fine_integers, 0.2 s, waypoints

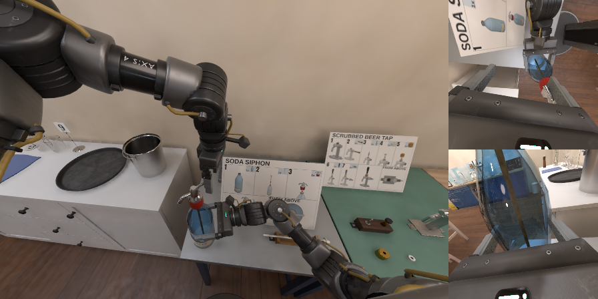R 396 45 133, 6 98 -19, 100 -7 0, 96. L 455 -26 323, -1 1 -100, -93 36 1, 110. Base. Camera 132 -13 699, 76 -10 -64, -14 -99 0
39554,4523,13347,-14030,-13170,-11567,9570,45459,-2608,32315,17774,-25896,-150,11000,0,0,0

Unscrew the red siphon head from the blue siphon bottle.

39493,4572,12735,-14104,-13233,-11535,8566,48927,-42,32296,15689,-27192,-10,10993,-5,0,-2
